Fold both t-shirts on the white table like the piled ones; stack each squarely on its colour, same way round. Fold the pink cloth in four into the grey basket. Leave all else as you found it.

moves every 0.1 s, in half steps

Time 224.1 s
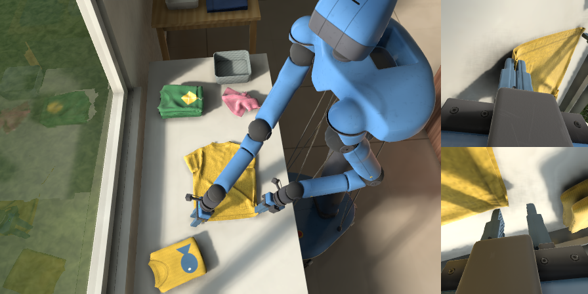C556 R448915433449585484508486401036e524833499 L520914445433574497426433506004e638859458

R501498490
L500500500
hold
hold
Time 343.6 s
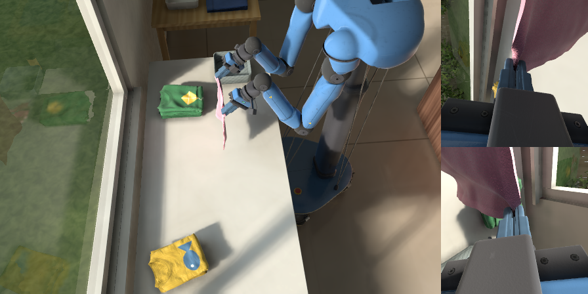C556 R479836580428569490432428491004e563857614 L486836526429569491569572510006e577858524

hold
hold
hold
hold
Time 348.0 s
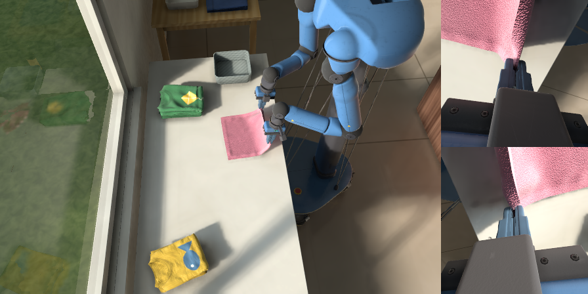C556 R533899585483598498402483487004e597858643 L540899530483598497598517513006e627855513

hold
R500498500 L499498498
R490494499 L490494499
R481488500500500500500 L480490498501500502500
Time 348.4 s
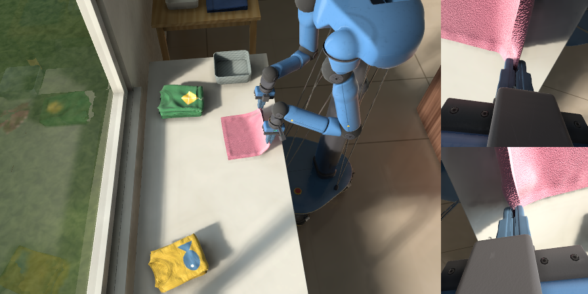C556 R531898585483598498402482487004e596858642 L538898530482598498598518513006e626855514

R474486499 L474486495
R471486498501500502500 L471486494
R467486499 L468486493498500501500
R464488498 L466488494
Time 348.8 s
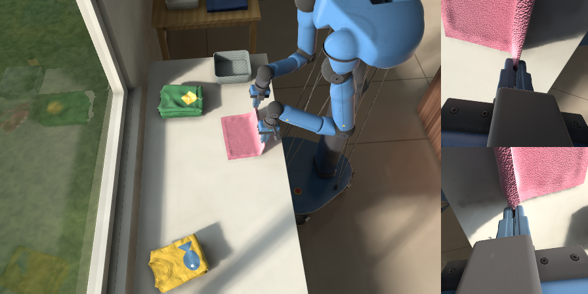C556 R524895585482598498403481487004e593859638 L532895528482598497597519513006e620857516

R462490499500500500500 L464490494
R460492498 L460492491
R457496498 L458498492
R457502498501500497500 L455502491501500497500
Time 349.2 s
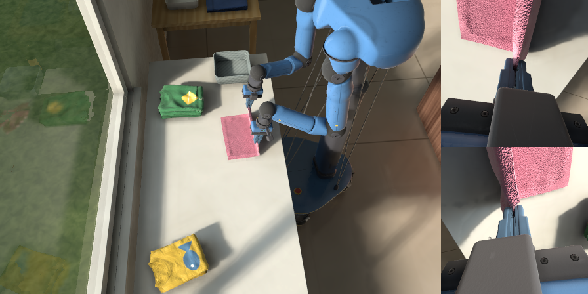C556 R515894584482598498403482487004e588860632 L523894527482598498598518512006e611859519

R454506497500500496500 L453506491501500495500
R452510498500500493500 L453510491500500493500
R452514498501500490500 L453514491499500491500
R452516498503500489500 L453516491501500490500
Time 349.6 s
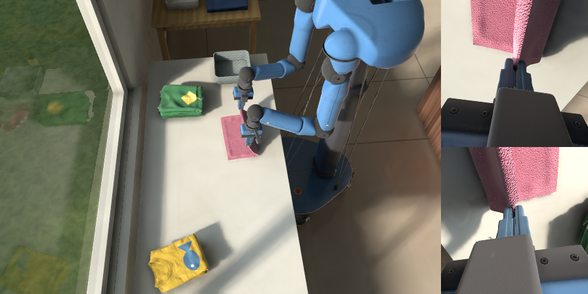C556 R506896583486599498402486487004e579860625 L514896525487599499598513512006e598860520

R454518497503500489500 L455518491501498490500
R459520497502500487500 L458520492500498488500
R461522497502500487500 L461524493500500488500
R464526498502500487500 L464526494500500488500
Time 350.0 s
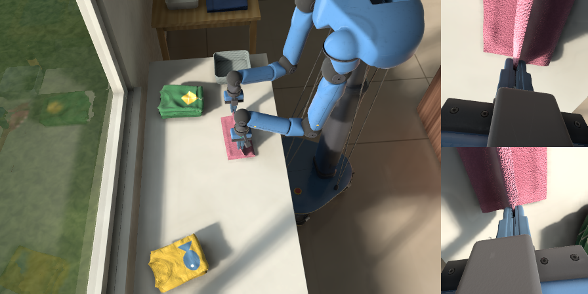C556 R496901582497600499401496487004e568859620 L503902524496600500599504513006e585860521

R466530497504500486500 L466530494501500486500
R468532498504500486500 L469532495501500486500
R473532497502500487500 L474532495500500488500
R478532499503500489500 L476530495501500490500
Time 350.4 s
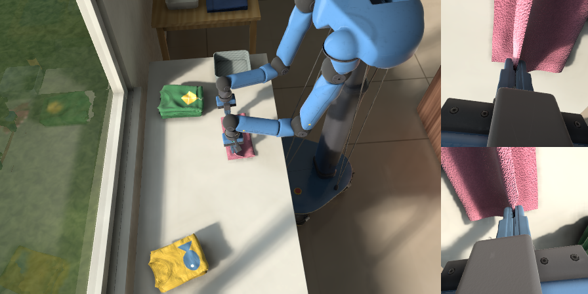C556 R489908581506600501401506486004e558856616 L497908523506600501599494513006e574858521

R482530501503500489500 L482528497501500490500
R486526499501500490500 L486528496499500491500
R488524500502500492500 L489526497499500491500
R491522501501500495500 L491522496500500493500
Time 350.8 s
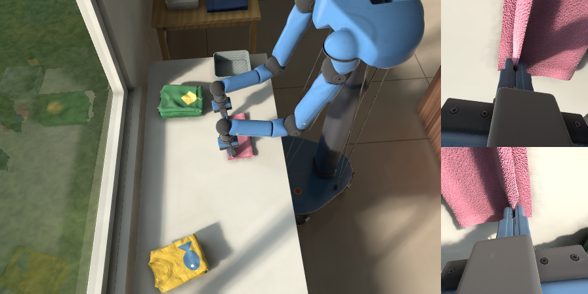C556 R486914580513599502402513486004e551854613 L493914523513599502598487513006e566855521

R496514500 L496514498
R500506500501502497500
hold
R501500502502500499500
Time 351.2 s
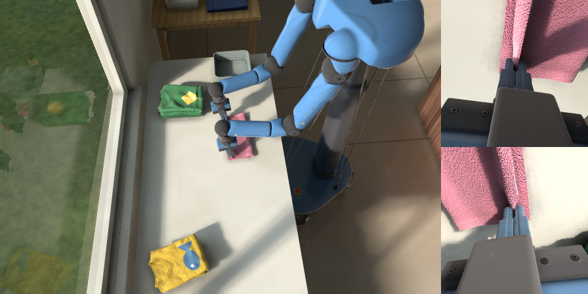C556 R485915580514599501402514487004e550853613 L493915522514599503598486513006e565855521

hold
R501500502500500500512 L501502497498500501510
hold
R504502502501500502523 L502502499498500501522
R503502501
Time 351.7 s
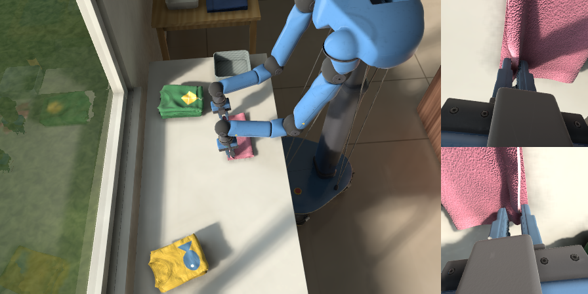C556 R485915581513599501402513487027e550853613 L493915522513599502598487513018e565855521

R502502499501500502503 L500500500498500501512
R499500498 L497500499
R497500499499500503500 L497502499499500503500
R493500500500500504500 L493502500500500504500
